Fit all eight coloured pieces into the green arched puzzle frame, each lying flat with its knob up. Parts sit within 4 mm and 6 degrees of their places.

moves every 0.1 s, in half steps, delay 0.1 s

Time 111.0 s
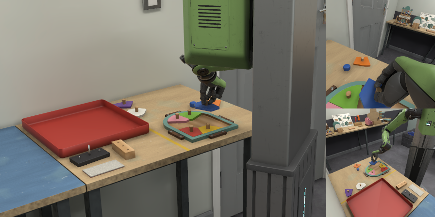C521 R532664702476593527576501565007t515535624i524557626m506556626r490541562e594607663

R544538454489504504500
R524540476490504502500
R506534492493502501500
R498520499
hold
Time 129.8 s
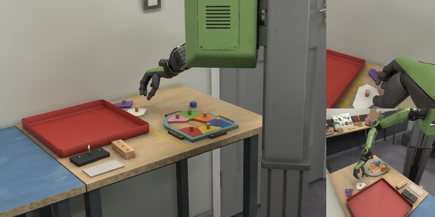C521 R475666735458591496453482587023t515528624i524566625m506566625r490540566e562585691

R466506530506536505500
R460504532505536504500
R457502535501536503500
R456500537500536500500
R455498539496536498500
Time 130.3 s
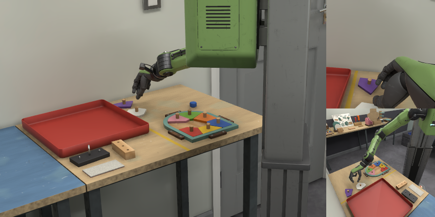C521 R465668744456589514485477596023t515528624i524566625m506566625r490540566e554603683

R457498539493536497500
R460496539491534496500
R463492536488532497500
R472490531488528497500
R479490526488522497500
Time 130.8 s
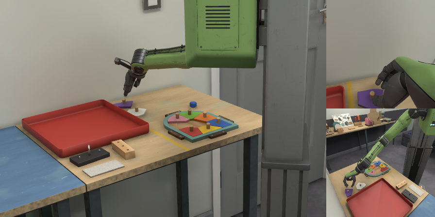C521 R455668754465592518515486598023t515528624i524566625m506566625r490540566e530612679

R487490518492514498500
R493492510494510499500
hold
hold
hold
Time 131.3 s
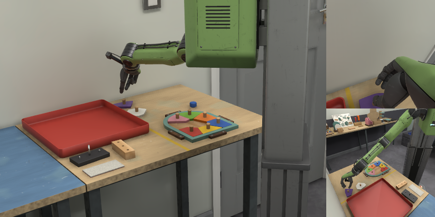C521 R452666757468593516525492597023t515528624i524566625m506566625r490540566e518609679

R500498500
R500500500
R499512502
R499524502497500501500
R499536502495500502500
R500542500495500502500
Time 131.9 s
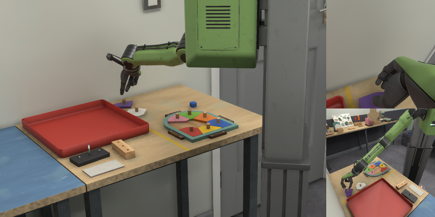C521 R452669758467593515524493597023t515528624i524566625m506566625r490540566e517609679

R500540500495500502500
R500530500496500503500t500504500i500496500m500496500
R500520500497500501500t500505500i500495500m500495500
R501514498t500505500i500495500m500495500
Rt500504500i499495500m500495500
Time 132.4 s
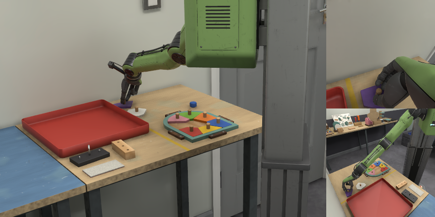C521 R452678758466593511524497597017t515531624i524562625m506562625r490540566e511609677

R500500500500500500500t500504500i499495500m500495500
Rt500504500i500495500m500495500
Rt500499500m500497500
Rt501504499i500498499m500499499
Ri499499499r500501498
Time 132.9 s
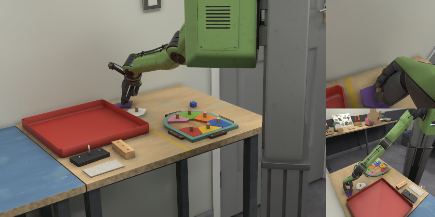C521 R452678758466593511524498597008t515533625i524557626m506557626r490540566e510608677

R500498500t501507498i499498499m500498499r500500497
R500488500r500500497
R500476500503500499500
R502460496509496500500
R504450491513492501500
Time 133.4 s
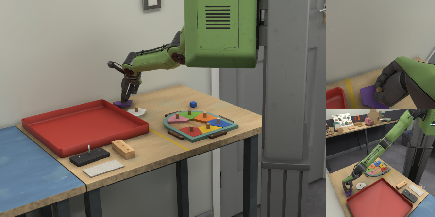C521 R452676758466593512524497597007t515535624i524557626m507557626r490540562e512609677

R509448482518484504500t500504499m500497499r500501499
R514454471520476505500
R520470463519470507500
R525484456515466509500
R530494455509464509500
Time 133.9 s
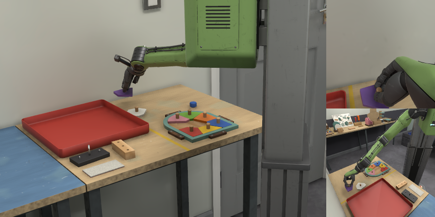C521 R455664753460590520508482598007t515534624i524557626m507557626r490541561e534611680

R533498454506462507500
R535502454503462504500
R534502456499462502500
R533502458496462500500
R532502460494464499500
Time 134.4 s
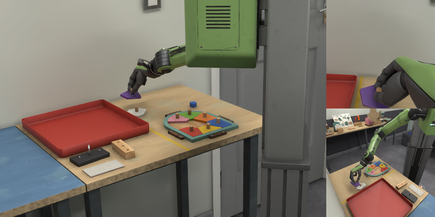C521 R463663741451587509476476594007t515534624i524557626m507557626r490541561e555600685

R531502462492464498500
R530502463490464498500
R530502465491464496500
R530502465491464496500
R530502463489464495500
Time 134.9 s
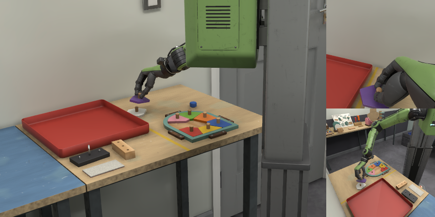C521 R471664730453587487446483582007t515534624i524557626m507557626r490541561e562585691

R533500463489464495500
R535500463489464495500
R536498462489464495500
R536494462489464495500
R536492462492464494500
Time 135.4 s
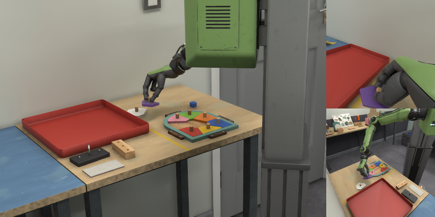C521 R480664719465587464421493561007t515534624i524557626m507557626r490541561e562576695

R536492462492464494500
R539492459489464495500
R543494456490464493500
R546498453492464494500
R553514448498468495500
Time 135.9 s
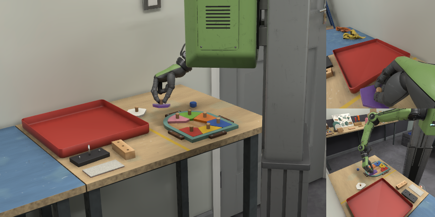C521 R491663707484584448405502532007t515534624i524557626m507557626r490541561e559568697

R559532446503476495500
R549540457511486496500
R531540472516496499500
R512530488516500499500
R501518498513502500500
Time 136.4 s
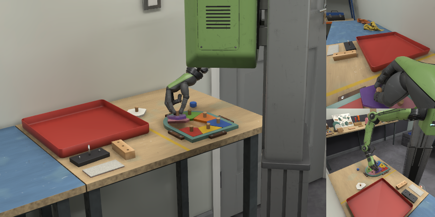C521 R504670696497587451401504514007t515534624i524557626m507557626r490541561e562568696

hold
hold
hold
R500500500501500503500
R500504500502500505500
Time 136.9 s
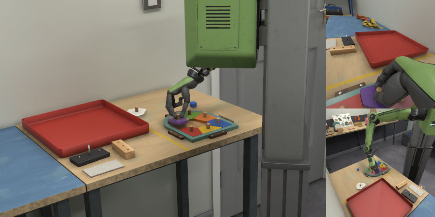C521 R504673696496590457401503515007t515534624i524557626m507557626r490541561e563569696

R501508498505500504500
R501510498508500502500
R499510497508500502500
R499510497510500502500
R499508497
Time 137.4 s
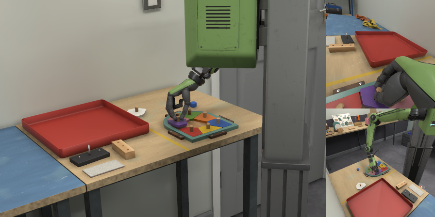C521 R504675696493592462401499515007t515534624i524557626m507557626r490541561e565571694

R499504497504500502500
R499506497504500502500
R499508497505500503500t500503500i500498500
R501504498t500501500i500499500m500499500
Rt500499500i500501500m500501500
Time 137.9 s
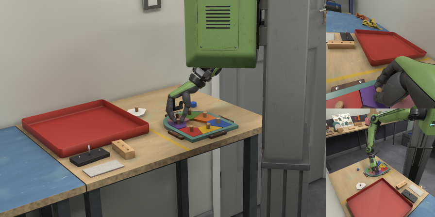C521 R504677695492594467401497516008t515534625i524557626m507557626r490541561e568573693

R500500500t500498500i500503500m500503500
Rt500497500i500504500m500504500
hold
Rt500499500i500503500m500504500r500500502
Rm500502499r500499503
Rr500499503
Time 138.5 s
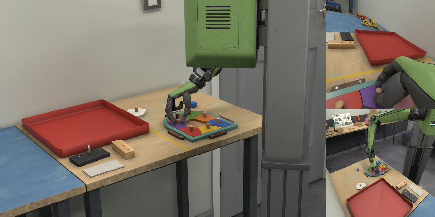C521 R504677695492594467401497515016t515531625i524561626m507561626r490541562e568573693

Rr500499503
hold
hold
R503494499496498498500t500497499i500503499m500503500
R502486501490496498500
R498474504482498496500t500498500i500503500
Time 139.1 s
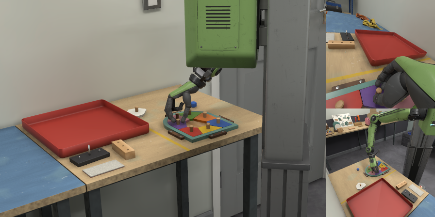C521 R504677695492594466401497515018t515530625i524563626m507563625r490540566e567573693

R489466508476500495500
R469460519477510498500
R449462529478522499500
R443474531487530500500
R449490529496536500500
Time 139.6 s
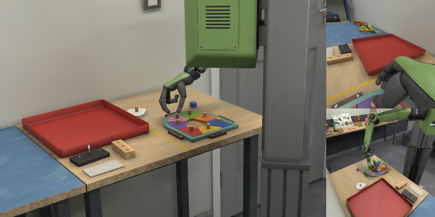C521 R498668698491586449402503521023t515528625i524566626m507565625r490540566e561568697

R453502524500538500500
R456506523504538500500
R459506521506538501500
R461506521505538503500
R466504521505538503500
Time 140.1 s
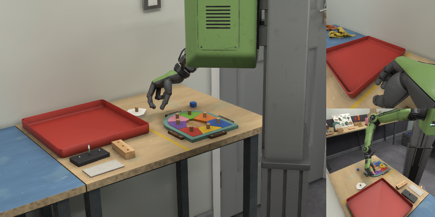C521 R485667706475586455415503553023t515528625i524566626m507565625r490540566e562572695

R469502519506538501500
R472500518506536501500
R473498516505536503500
R477498516505538503500
R482498516506538501500
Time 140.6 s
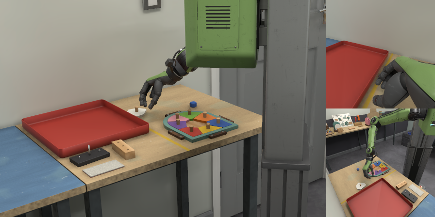C521 R476668712460587470438499578023t515528625i524566626m507565625r490540566e564579693

R484500515506538501500
R487500514505536503500
R488500512504536502500
R488500512504538502500
R487500514503538499500
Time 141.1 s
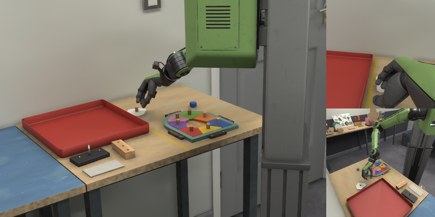C521 R472667716452587489468494595023t515528625i524566626m507565625r490540566e565590688

R489500515503538499500
R488500516501538498500
R486500516499536497500
R488498516497536496500
R490498517495538496500
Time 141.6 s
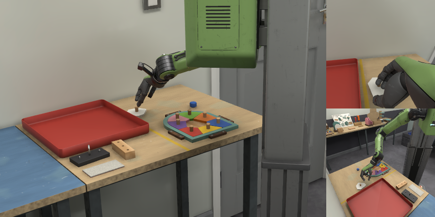C521 R469668721453588507503494600023t515528625i524566626m507565625r490540566e560604680

R489498519495538496500
R490498517494536495500
R491498518492536494500
R491498518492536494500
R492498516491536496500
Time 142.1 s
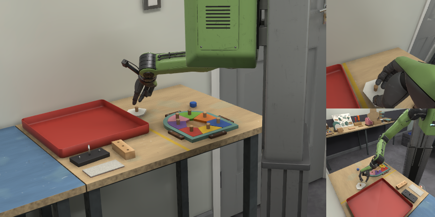C521 R466668726461590517536498593023t515528625i524566626m507565625r490540566e547614675

R494498517491536496500
R497496516490536493500
R497496516490536493500
R497496516489534495500
R498496514489534495500
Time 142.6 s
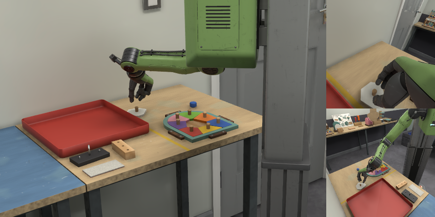C521 R465667730472594520565504576023t515528625i524566626m507565625r490540566e531617673

R499496513489534495500
R499494511489534495500
R500494509489530495500
R501494507491526496500
R502494505495520497500
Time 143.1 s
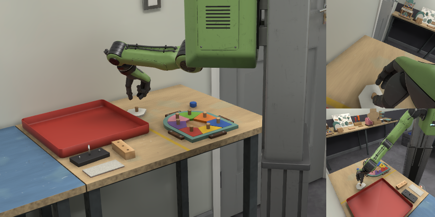C521 R465667734481597517585507552023t515528625i524566626m507565625r490540566e515614674

R503496504496512498500
R502498501498506499500
hold
hold
hold
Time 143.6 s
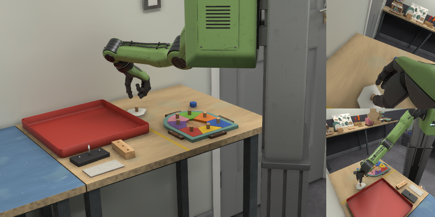C521 R465666734485598515590508542023t515528625i524566626m507565625r490540566e511612674

R502516501
R501534503499498502500
R502548501498500504500
R500550500498500504500t500505500i500495500m500496500
R500542500498500504500t500506500m500495500
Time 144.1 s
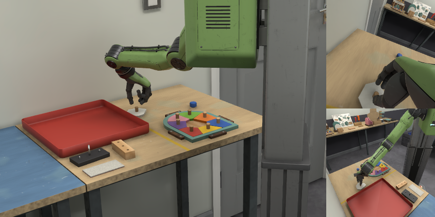C521 R466674735483597514590510542022t515528625i524566626m507565625r490540566e510612673

R500526500t500506500i500494500m500495500
R500512500499500502500t500505500i500494500m500495500
Rt500505500i500494500m500495500
Rt500503500i500494500m500495500
Rt500504498i499498499m499499499
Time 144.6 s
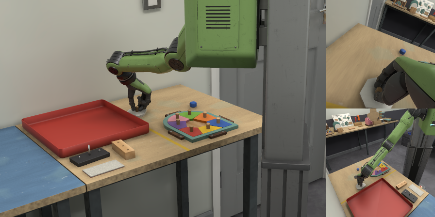C521 R466679735481597513590512542008t515535625i524557626m507558626r490540566e508613672

Rt501505498r500501498
Rr500500497
R500498500r500500497
R501484498501500498500i499497499r500500498
R500466500504498497500
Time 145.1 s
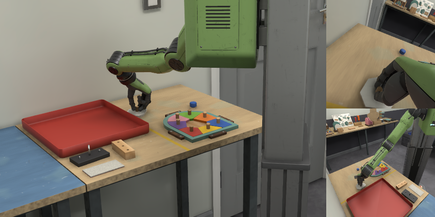C521 R466678735481597513590512542007t515536624i524558626m506558625r490540563e508613672

R504450506506492496500
R508442515511484496500
R515450520516474499500
R520464523518468500500
R523480522518466500500
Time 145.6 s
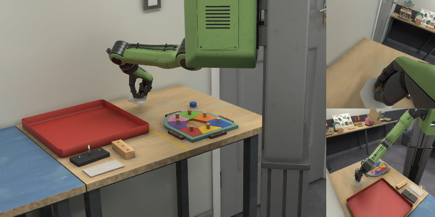C521 R468666738481596520583504556007t515536624i524558626m506558625r490540562e517613675

R523490522518466500500
R526494521518468500500t500503499i500497499r500501499
R527492522520468500500
R527492522520466500500
R528494520518464500500
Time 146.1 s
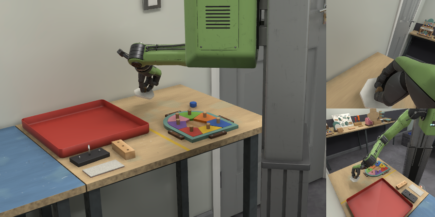C521 R474663745474592530562492578007t515536624i524558626m506558625r490541561e536612679

R532494522515464501500
R535494523515466501500
R540496528513464500500
R545498530509462500500
R552500535503462499500
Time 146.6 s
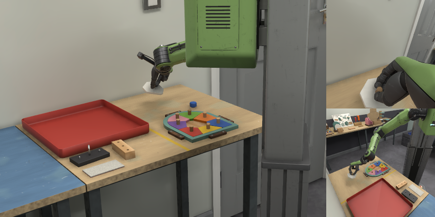C521 R484661751464588532532480592007t515536624i524558626m506558625r490541561e555599686

R555502539497462496500
R558504541493464492500
R561506540487466490500
R564508537484468488500
R570508531480468486500
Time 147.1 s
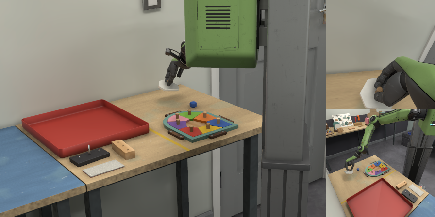C521 R499662761461591513499485599007t515536624i524558626m506558625r490541561e561575695

R578508521480468486500
R585508511479470488500
R591506499481470489500
R599504487482468487500
R601502477482468487500
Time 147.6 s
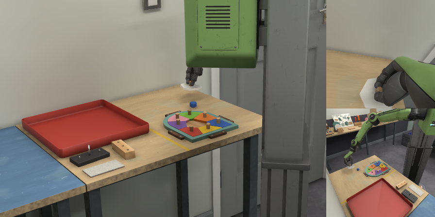C521 R522665763472595486470505595007t515536624i524558626m506558625r490541561e561569696

R599498469483470490500
R590494465484472492500
R575490467486474493500
R553488472489480495500
R533492478493486497500
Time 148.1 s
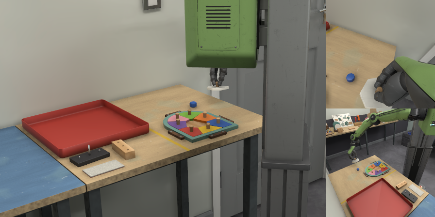C521 R546663755486593467448521583007t515536624i524558626m506558625r490541561e566570694

R515496487496492498500
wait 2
R498498499
hold
R498498499500500500500 B497500504
B491500510
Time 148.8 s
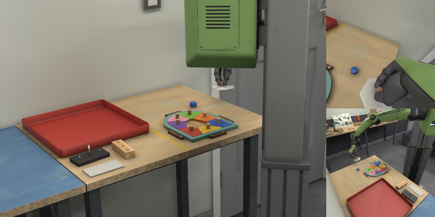C521 R549663753488593464444523579007t515536624i524558626m506558625r490541561e567570694

B484500518
B477499526
B471499534
R499500497 B465499540
B459498545
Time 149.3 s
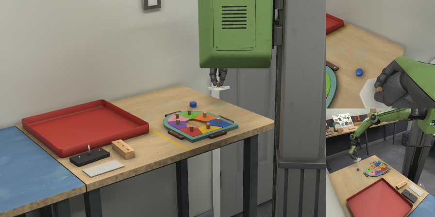C521 R544663751491593463438524575007t515536624i524558626m506558625r490541561e566570694

B454498553
R500498500 B449497558
B444497563
B439496568
B436496572
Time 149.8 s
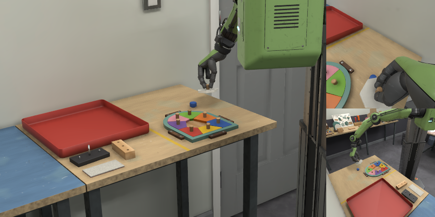C521 R533663744499593462424524561007t515536624i524558626m506558625r490541561e567570693

B433495576
R500500500 B431495578
B429494581
B427494582
B426494583
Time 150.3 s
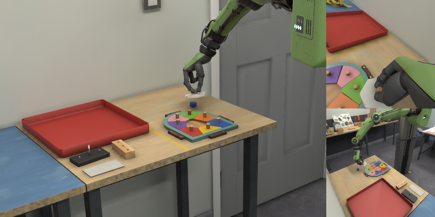C521 R520663732510593464410524536007t515536624i524558626m506558625r490541561e567570693

B426494581
R500500500 B426494583
B428494581
B430494579
B431494577
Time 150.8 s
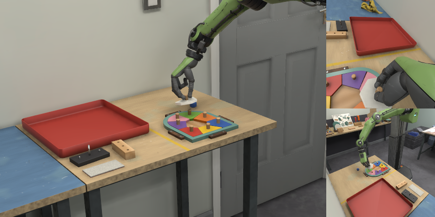C521 R512663715520593468403524507007t515536624i524558626m506558625r490541561e568570692

B434495573
B437495569
B442496565
R498500499 B446496560
B451496555
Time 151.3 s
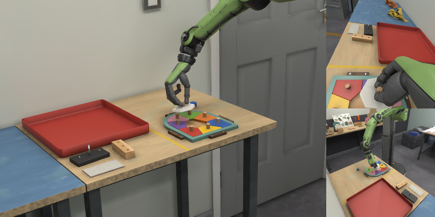C521 R508663698528593475405524480007t515536624i524558626m506558625r490541561e569570692

R500500500 B455497549
B461497540
R501500503 B467498533
B474498526
B480499517
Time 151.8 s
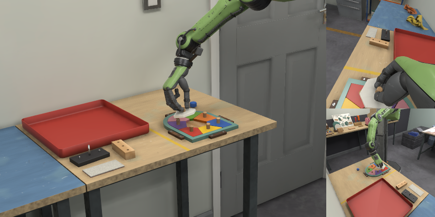C521 R508663687532593481410523462007t515536624i524558626m506558625r490541561e569570691

R500500500 B486499511
B493499505
hold
hold
hold
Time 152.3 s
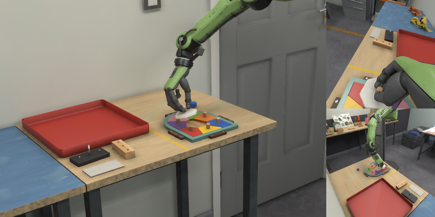C521 R510663687533593482412523459007t515536624i524558626m506558625r490541561e570570693

hold
hold
hold
hold
hold
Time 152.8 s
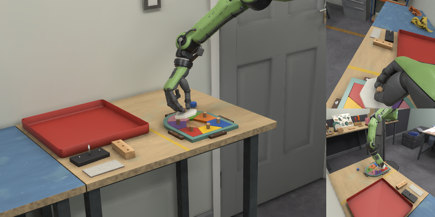C521 R509663686533593482412523459007t515536624i524558626m506558625r490541561e570570692

hold
hold
R506498507499496502500 B500500500
R508498515497492501500
R517498526496486503500
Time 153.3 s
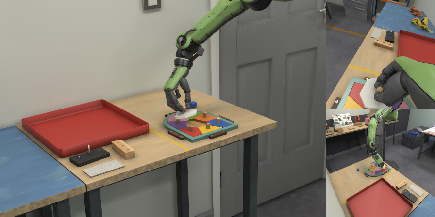C521 R510663686533593483413523457007t515536624i524558626m506558625r490541561e570570693

R521498534496482505500
R532510540497480507500
R539524538496480509500
R536538528499486513500
R525544512501494512500
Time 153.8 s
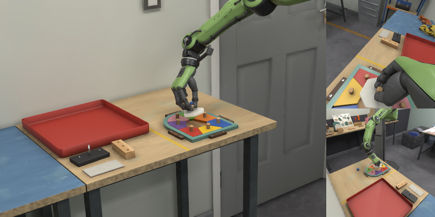C521 R517666695530594485420516442007t515536624i524558626m506558625r490541561e575576697

R514536502503498508500
R504524500504500506500
R498512499
hold
hold
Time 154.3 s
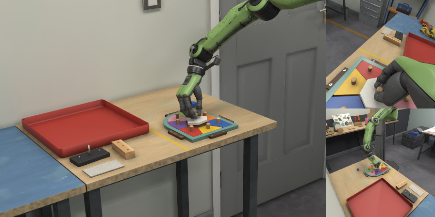C521 R519673696524596487420512441007t515536624i524558626m506558625r490541561e578580699

hold
R500500500499500502500
R500502500498500504500
R503506499500500504500
R503508499
